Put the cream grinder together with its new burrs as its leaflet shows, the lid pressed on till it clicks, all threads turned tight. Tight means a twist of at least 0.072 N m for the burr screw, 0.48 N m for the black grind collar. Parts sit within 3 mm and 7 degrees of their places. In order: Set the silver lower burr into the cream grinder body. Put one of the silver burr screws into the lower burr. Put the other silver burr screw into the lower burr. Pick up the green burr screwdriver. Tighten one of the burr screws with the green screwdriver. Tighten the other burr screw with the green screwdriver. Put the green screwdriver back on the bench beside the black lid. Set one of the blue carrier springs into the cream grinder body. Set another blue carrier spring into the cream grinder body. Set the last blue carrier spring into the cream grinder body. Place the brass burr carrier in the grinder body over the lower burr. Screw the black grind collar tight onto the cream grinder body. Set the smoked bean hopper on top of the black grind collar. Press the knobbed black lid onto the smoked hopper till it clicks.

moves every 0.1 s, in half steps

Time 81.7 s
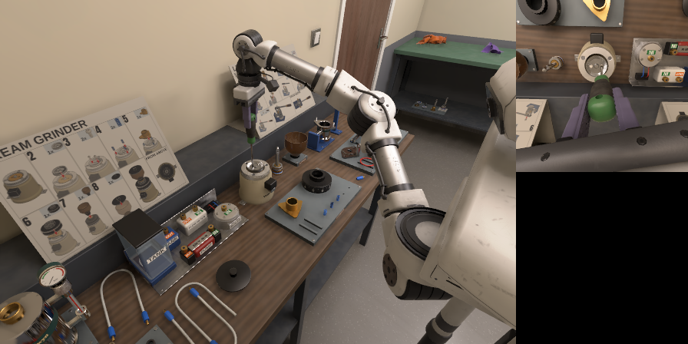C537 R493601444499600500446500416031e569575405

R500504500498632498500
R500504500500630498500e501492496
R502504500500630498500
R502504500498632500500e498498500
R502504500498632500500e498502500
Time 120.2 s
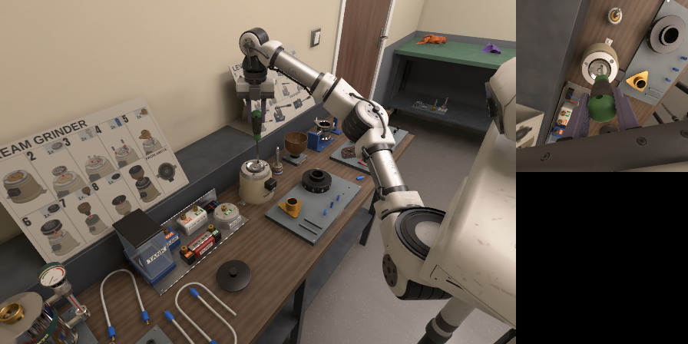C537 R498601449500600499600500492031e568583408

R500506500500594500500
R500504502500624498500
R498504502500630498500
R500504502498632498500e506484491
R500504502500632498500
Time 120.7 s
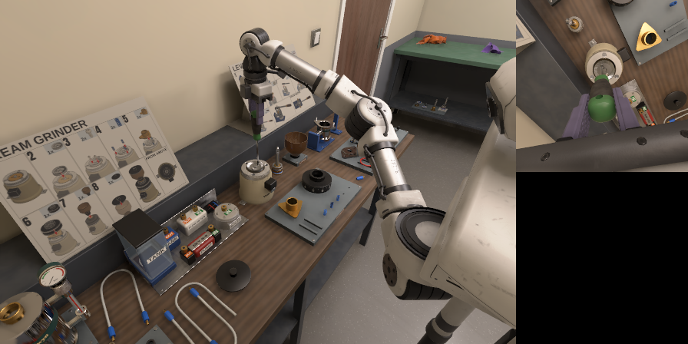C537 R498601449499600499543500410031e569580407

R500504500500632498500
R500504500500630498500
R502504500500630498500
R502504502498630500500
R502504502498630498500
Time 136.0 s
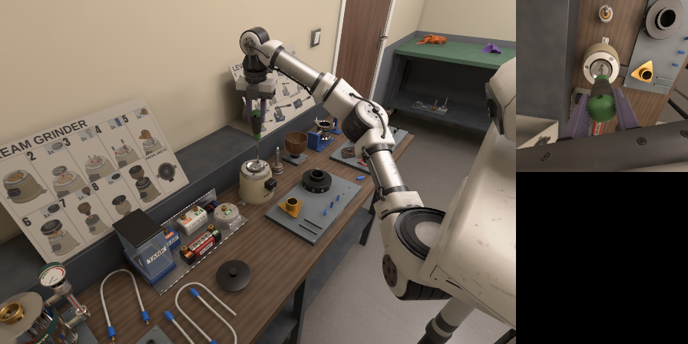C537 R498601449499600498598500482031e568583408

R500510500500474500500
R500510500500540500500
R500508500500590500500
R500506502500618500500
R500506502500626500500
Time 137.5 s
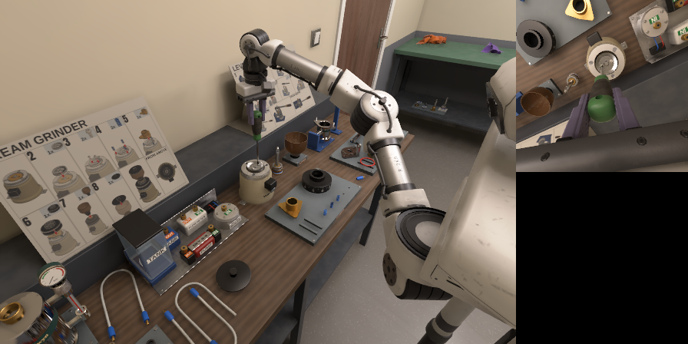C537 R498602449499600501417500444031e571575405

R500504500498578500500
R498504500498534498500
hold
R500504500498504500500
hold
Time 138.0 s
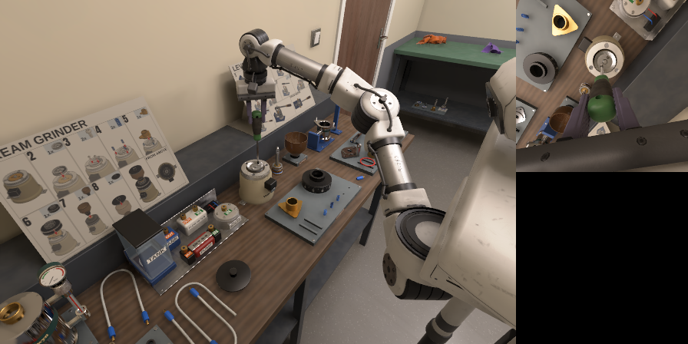C537 R498602449500600501401500485031e571573404

R500494500498502500507
R500472500
R502458492500498500500
R504448478502488498500
R505470466505476497500
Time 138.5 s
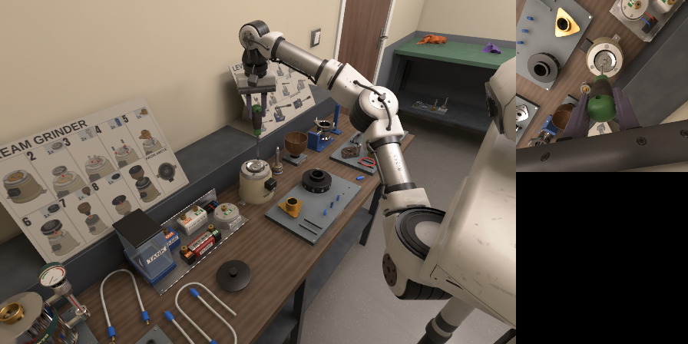C537 R498595448500600501402500482031e569571402

R504488458503466495500
R506496450503462495500
R509496447503460495500e531496498
R507500446504460493507e526502501
R506502448504460493500
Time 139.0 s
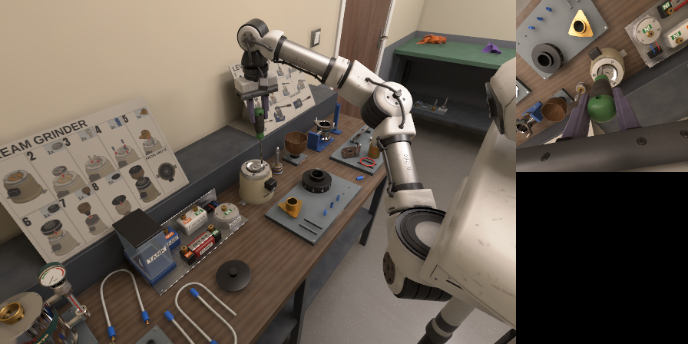C537 R500594436504600506412506452031e576569401

R506502448504460493500
R507502446502460492500
R507504446502460492500
R507506446502460490500
R506506448502460490500
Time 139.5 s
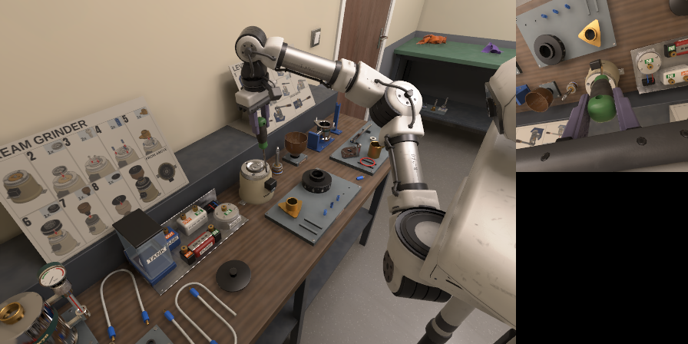C537 R502595423508599511435514425031e581568400

R507506446500460490500
R507508446500460490500
R507508446500460490500
R506508448500460490500
R506508448500460490500
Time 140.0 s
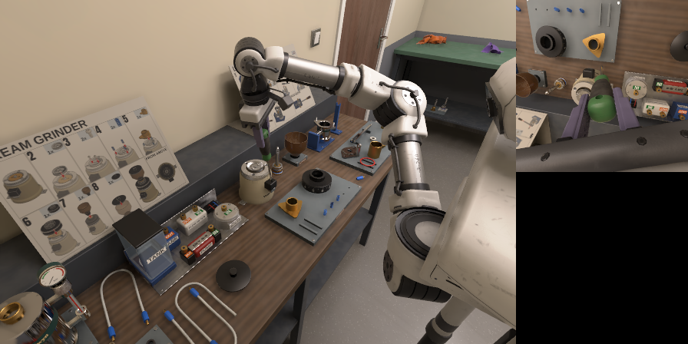C537 R504597409512598516466519408031e583568400

R506510448498460487500
R507512446498462487500
R507512446498462487500
R507512446498462487500
R506514448498460487500
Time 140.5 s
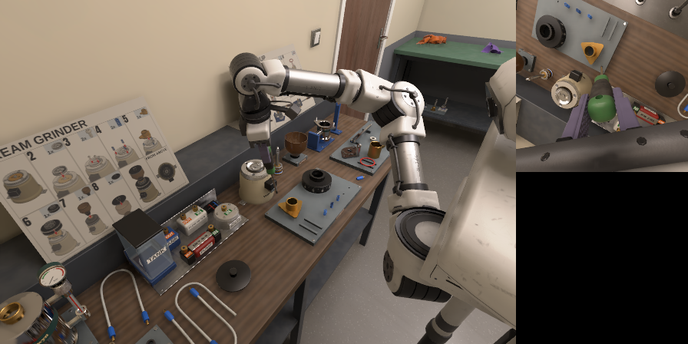C537 R505600398516597520497521402031e581569401

R507516446496460487500e490496498
R507516446497462485500e489492496
R507516446497462485500e485492495
R506520448497462485500e482496498
R506522448497462485500e480498498
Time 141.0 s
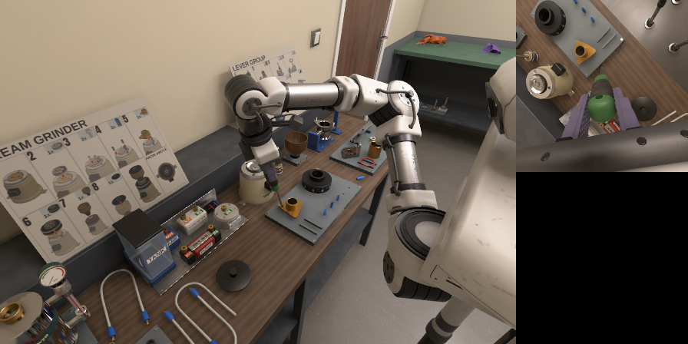C537 R507604383521595525536516408031e578568400

R506524448497464485500e476500499
R505524446495462485500e473502501
R507528446495462485500
R507532446495462483500
R507540446495464483500
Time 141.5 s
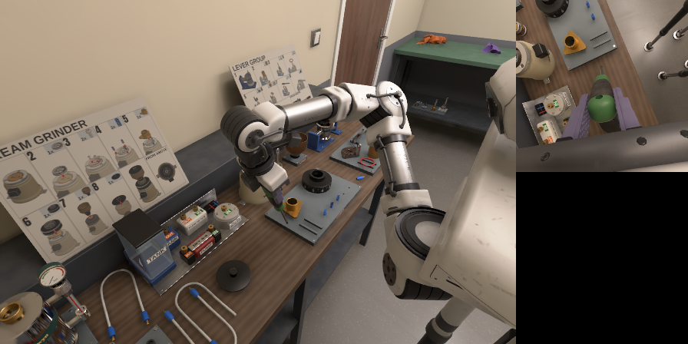C537 R509610371524593529563508423031e571568400

R506546448493464482500
R506560450493466484500
R505574454495468485500
R500580461499476485500
R494574470505488487500
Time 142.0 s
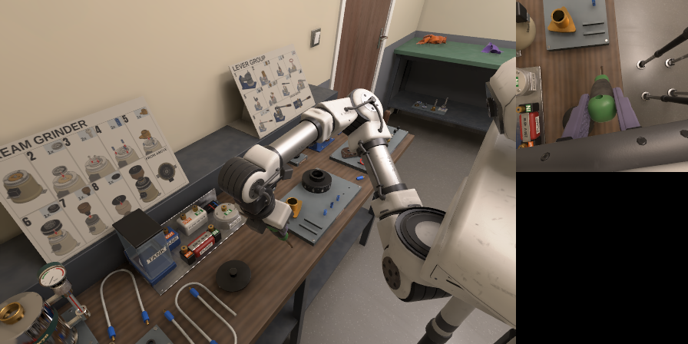C537 R510627358529589534584493446031e558573402

R487562475513496486500
R482556478517500485500
R475554473511502488500
R466554465495506497500
R463554458483508505500
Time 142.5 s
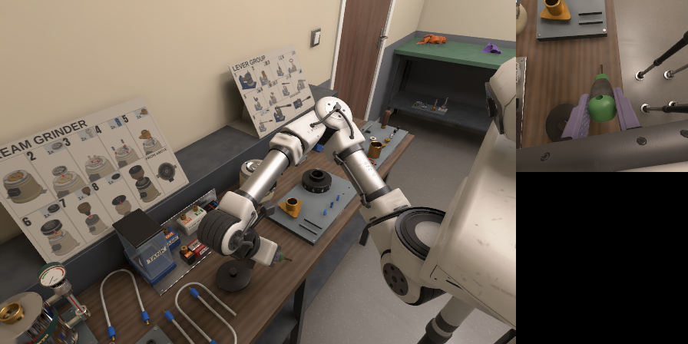C537 R505642351538583540583489445032e540576396

R465560458478508508507
R469566463478510510500
R472570468480512510500
R475572473480512510500
R480576478480512510500
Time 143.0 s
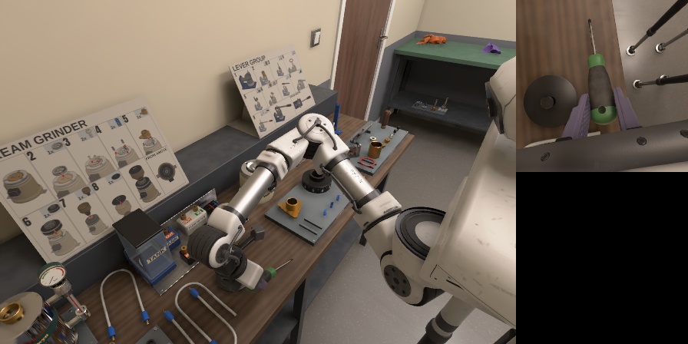C537 R498658342535591522579484440032e533588399

R487572483482510511500
R492564490485510511500
R495544493490508508500
R498522498495504505500
hold
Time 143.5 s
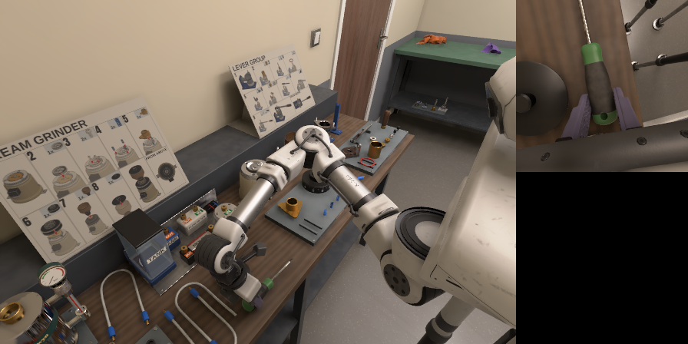C537 R495672339530595509575483436032e534597403

hold
R500500500500500500512
hold
hold
hold
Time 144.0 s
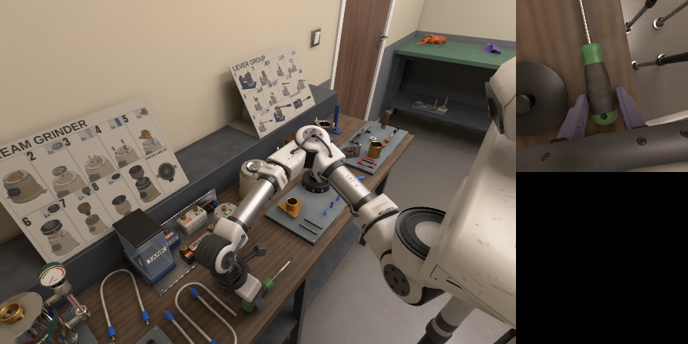C537 R495672339529595509575483436044e534597403

R498496500
R494478499
R490458498500500500497
R494446501
R503448507
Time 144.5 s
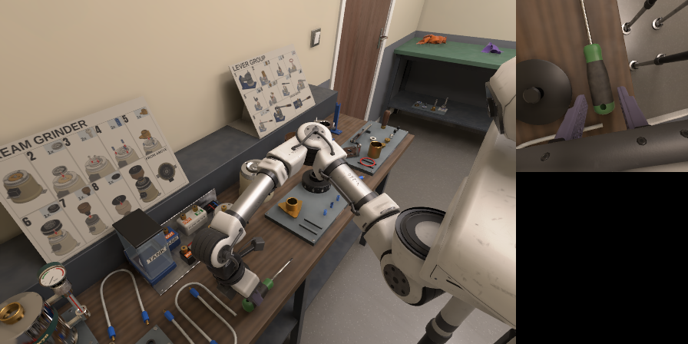C537 R494665339529595509575483437040e535593402

R521460527499502504497
R541472549499504506500
R559482573498506510497
R569486583500506510500
R574488588500506510497
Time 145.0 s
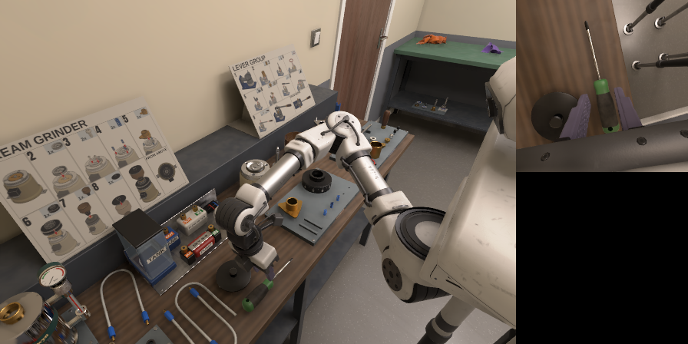C537 R503658350524597507574486434034e557590409

R576490589498506510500
R576494591498508510497
R576496591498508510500
R574498590498508510497
R574498590498506510500
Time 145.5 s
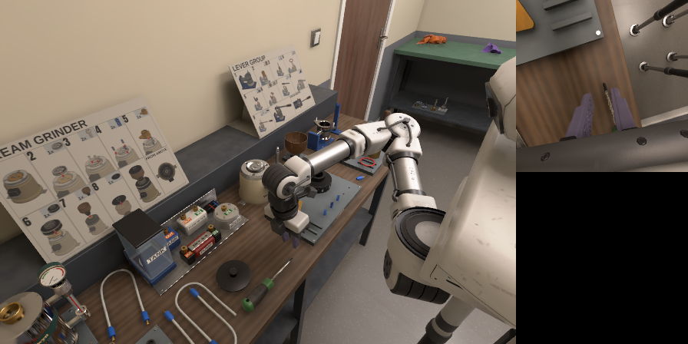C537 R523656375515599504571492430025e597595411

R574500590498506510500
R576500591498506510500
R576502591500508510500
R574504590500508510500
R572508588498508510500
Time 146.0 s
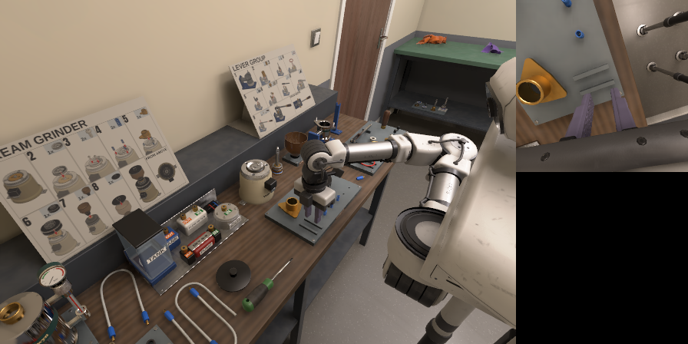C537 R542656398506600502567498426025e629604399

R569512583498506510500
R556516566498504508500
R538518544499504506500
R518512524
hold
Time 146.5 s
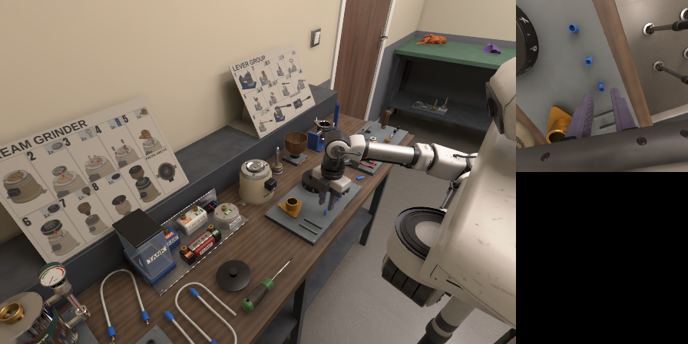C537 R554660413499600500564500423025e641612390

R500500500
hold
hold
R500500500
R500502500
R500514500
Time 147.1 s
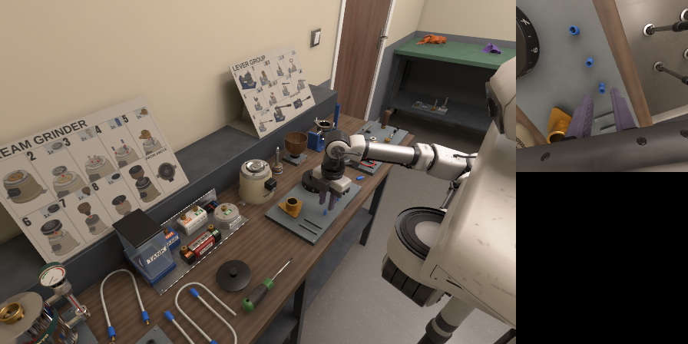C537 R554660413500600500564500423025e641612390

R500526500
R500532500
R500528500
R500518500
R500510500
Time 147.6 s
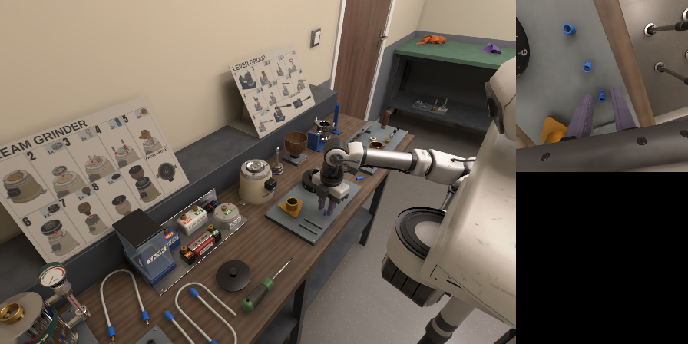C537 R554666413500600500564500423025e642615390

hold
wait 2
R500500500500500500496
hold
hold
R500500500500500500496
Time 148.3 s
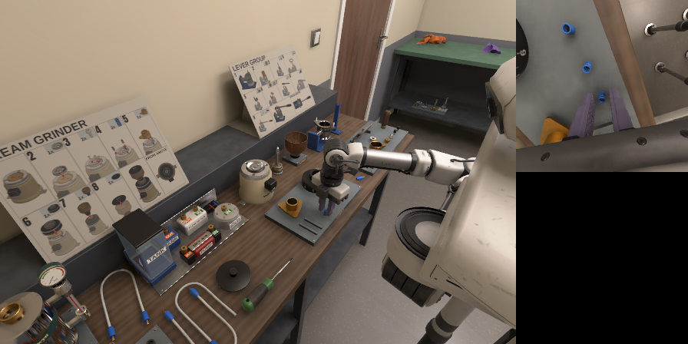C537 R554667413500600500564500423021e642615390

hold
R500500500500500500496
hold
R500500500500500500497
hold
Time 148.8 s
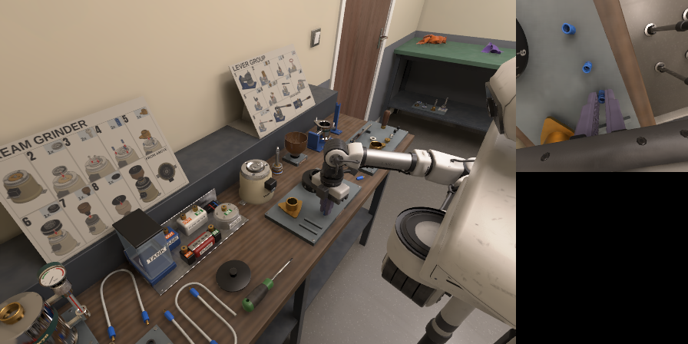C537 R554667413500600500564500423010e642615390

R500500500500500500497
hold
hold
R500488500
R500468500
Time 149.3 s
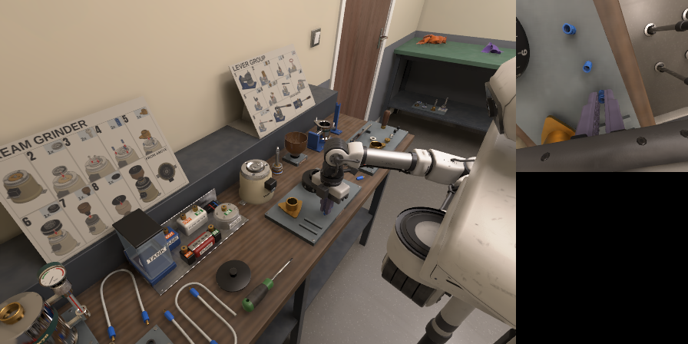C537 R554665413500600500564500423009e642615390

R491454506500506500500
R474450517500516500500
R453452529500526500500
R442454537500534500500
R435458542500540500500
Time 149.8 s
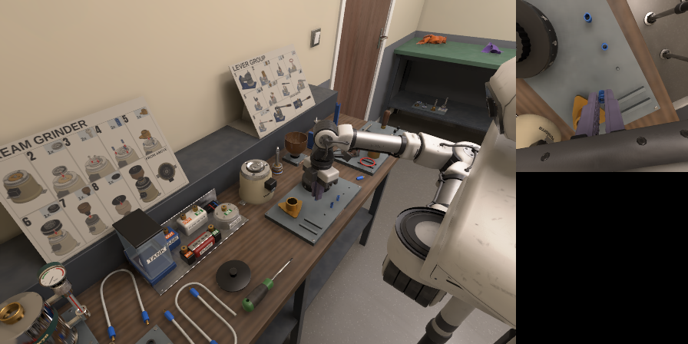C537 R544653419500600500548500412009e634607396

R435462542500542500500
R433464542500542500500
R433466542500540500500
R433468542500540500500
R435470542500540500500
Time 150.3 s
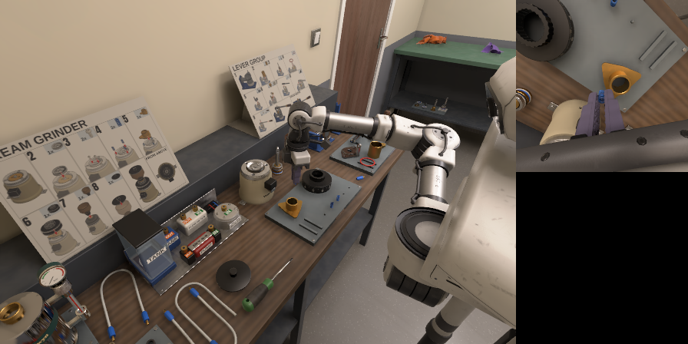C537 R528644429500600499514499401009e616598405

R435472542500540500500
R435474542502540500500
R433474542502542500500
R433474542502542500500
R435476542500540500500
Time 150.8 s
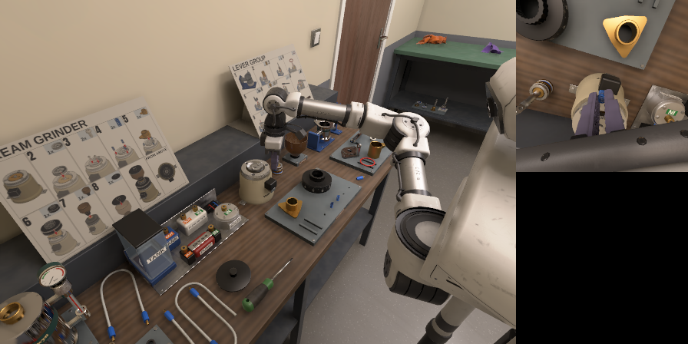C537 R511638439500600500478500402009e598593410

R435480542500540500500
R434482544500540500500
R433484542502540500500
R433490542502540498500
R435498540502540498500
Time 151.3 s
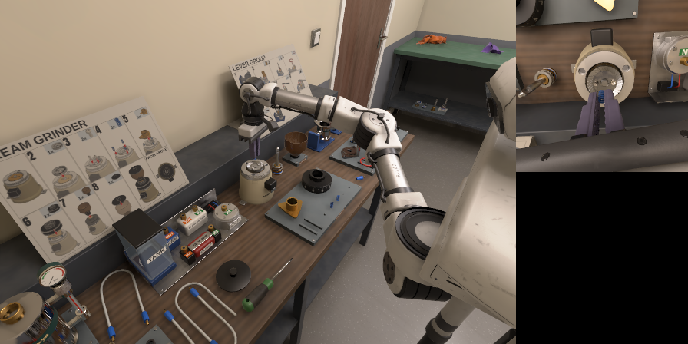C537 R494634449500600499446500416009e577590412

R446510534502532500500
R467524522502520500500
R488526510
R497516504500502500500
hold
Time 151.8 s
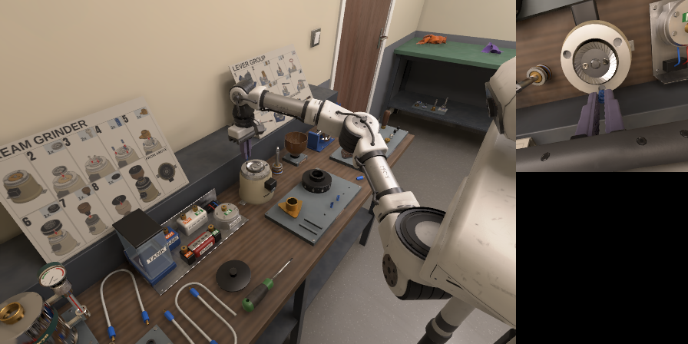C537 R488638453500600499436500423009e567593412

hold
hold
R500512500
R500524500
R502532500
R500526500
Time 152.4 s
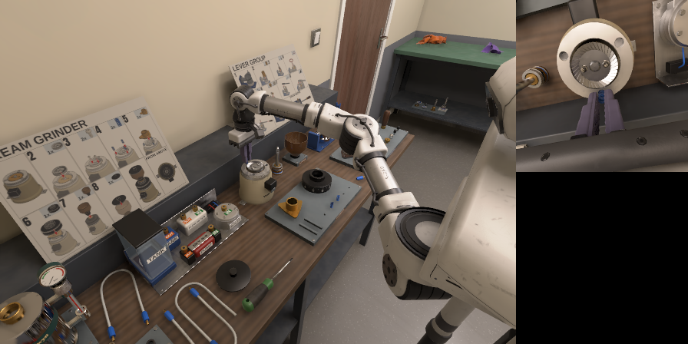C537 R488642453500600499436500423009e568594413

R500516500
hold
hold
R500502500500500502511
hold
hold
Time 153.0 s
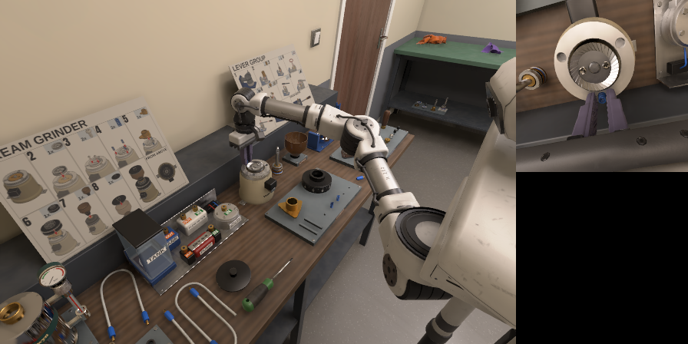C537 R488644453499600499436499423020e569595413

hold
R500496500
R500478500
R502460498500500500506
R516458493500494500500
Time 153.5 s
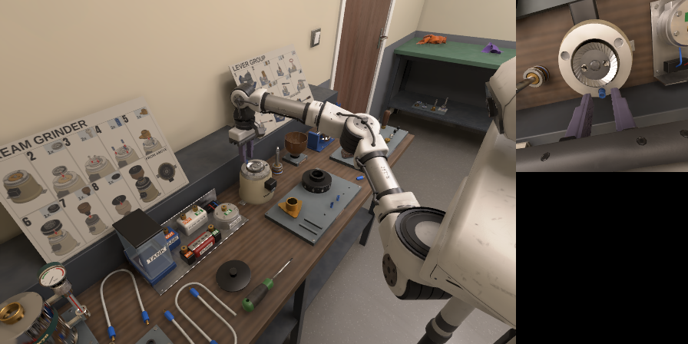C537 R488639453499600499436499423026e568594413

R536468485500486500500
R562486474500474500500
R583498463500466500500
R594510460500462500500
R594516458500462500500
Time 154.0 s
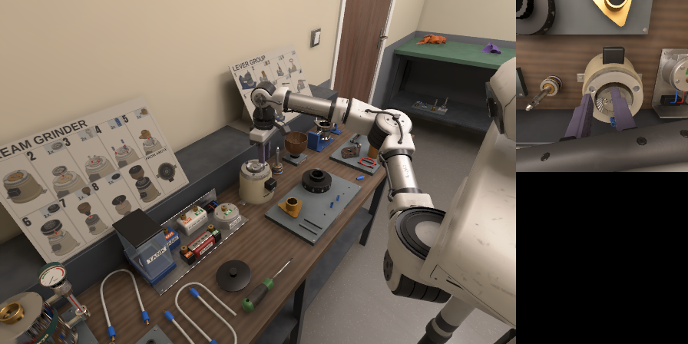C537 R506637446499600500457500410026e587591412

R594522456500460500500
R594526456498460500500e604524480
R596528456498460500500
R596532458498462500500
R596532458500462500500
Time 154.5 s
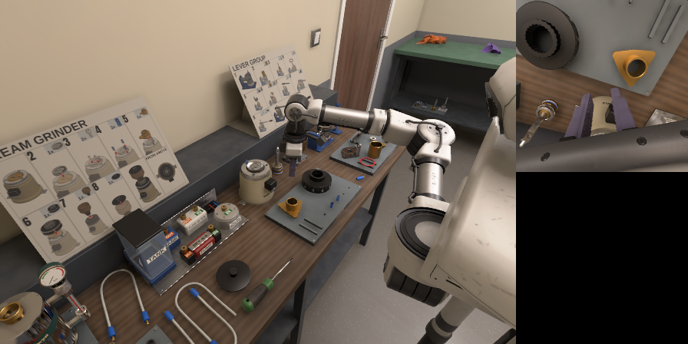C537 R530644435499600500490500401026e613596406

R594534458498460500500
R594536456498460500500
R594540458498460500500
R592544457500462500500
R585546460500464500500
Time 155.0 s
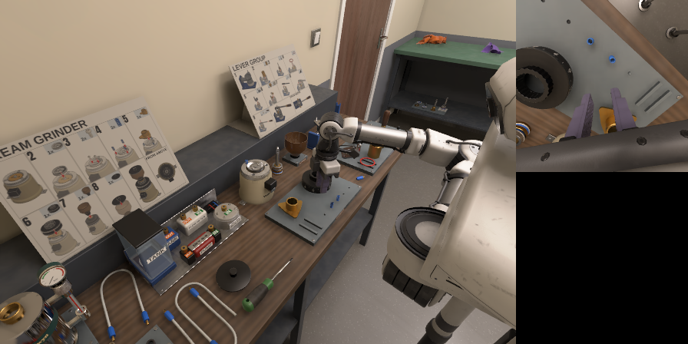C537 R553654425499600500524500403026e636604393

R565544470500474498500
R542536482498484498500
R520522492498492500500
hold
hold
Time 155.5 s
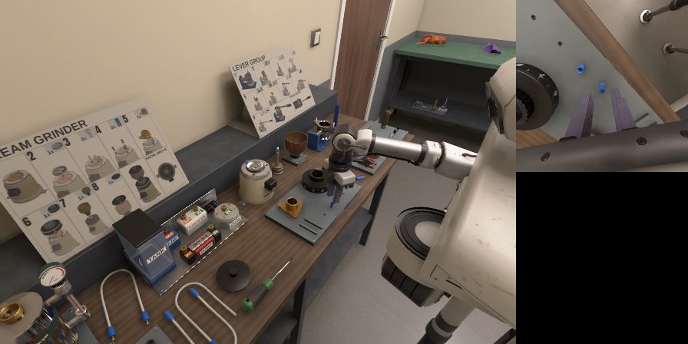C537 R561660421499600500534500406026e645610386

R500500500
hold
R500508500
R500520500
R500530500
R500532500
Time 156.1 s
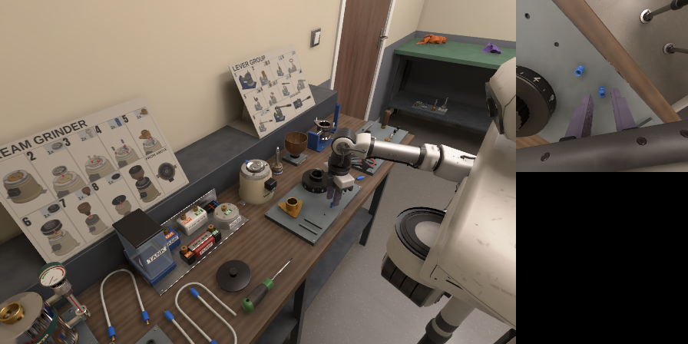C537 R561664421499600499534500406026e645611386

R500524500
R500514500
R500506500
hold
hold
R500500500500500498496
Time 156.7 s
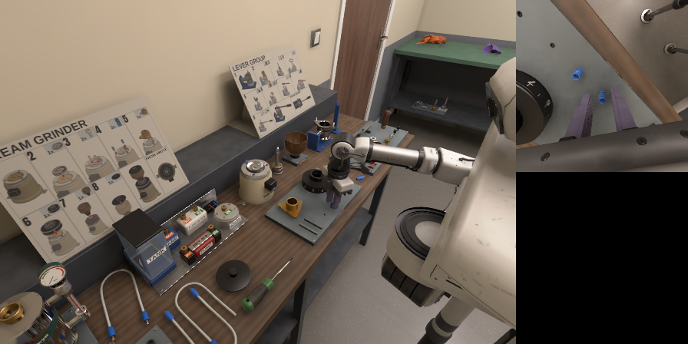C537 R561667421500600500534500406026e645613386

hold
hold
hold
hold
R500500500500500500496
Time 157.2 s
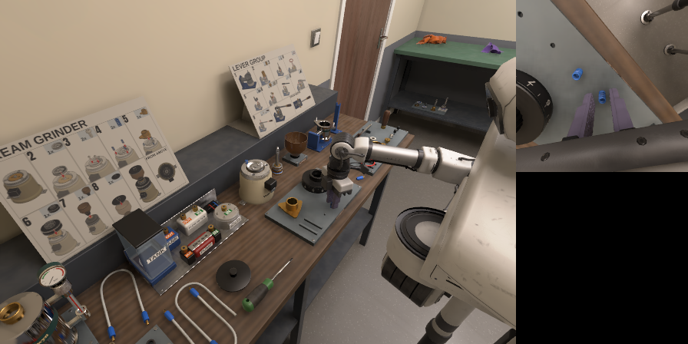C537 R561667421500600500534500406022e645613386

hold
R500500500500500500496
hold
R500500500500500500496
hold
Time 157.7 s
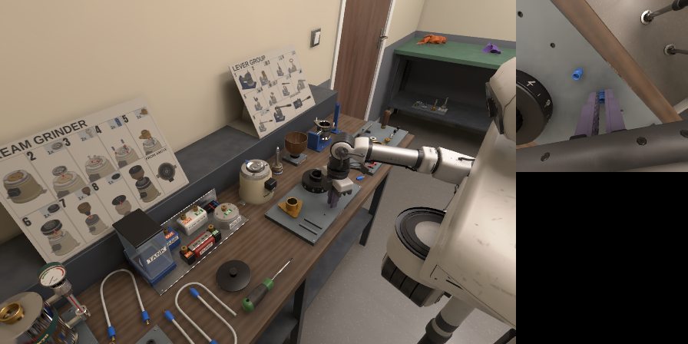C537 R561667421500600500534500406010e645613386

R500500500500500500497
hold
hold
R500496500
R500480500
R498462502
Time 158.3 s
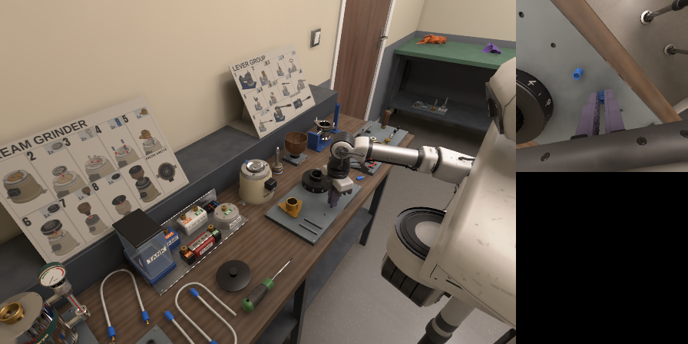C537 R561666421500600500534500406009e644612386

R484454509
R468454518
R443452529
R425448540
R413446546
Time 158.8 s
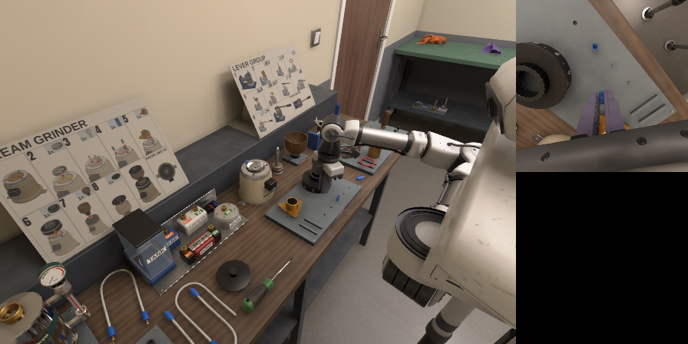C537 R553655426500600500534500406009e635605394

R411450549
R409454549
R409456549
R407456549
R406458551
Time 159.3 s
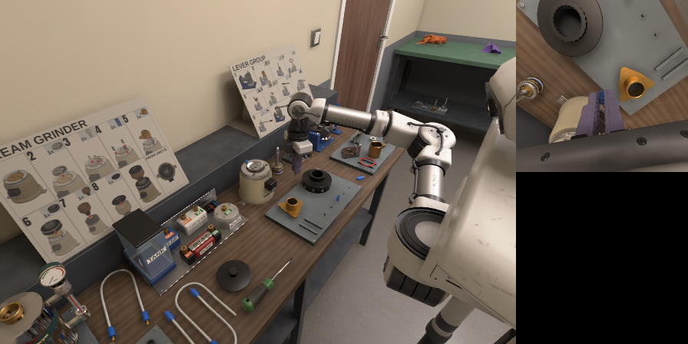C537 R530642437500600499534499406009e611598407

R406462551
R411468549
R422480542
R440492533
R467512520
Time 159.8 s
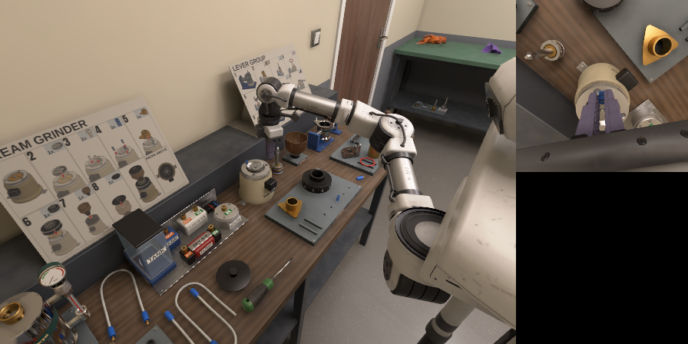C537 R507634449500600499534499406009e588594412

R486524507
R498522502
hold
hold
hold
R502514500
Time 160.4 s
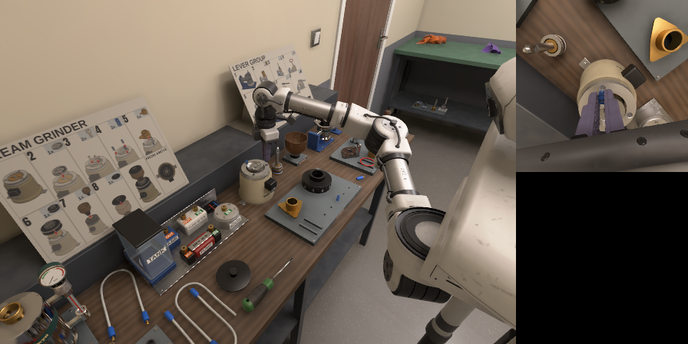C537 R505638450500600500534500406009e586596413

R502526500
R500532500
R500526500
R500514498
R500506500500500502500
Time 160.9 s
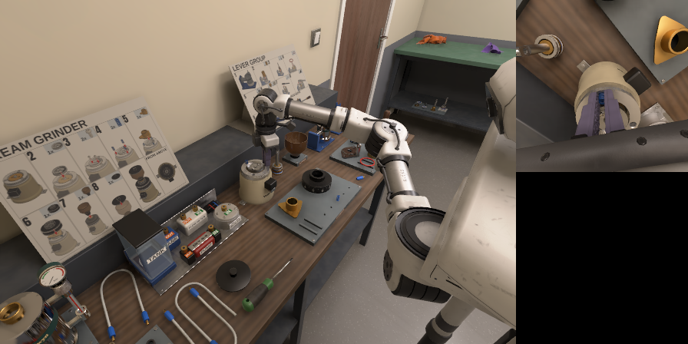C537 R506643450500600500534500406009e588599414

hold
R500500500
hold
R500500500500500500511
hold
hold
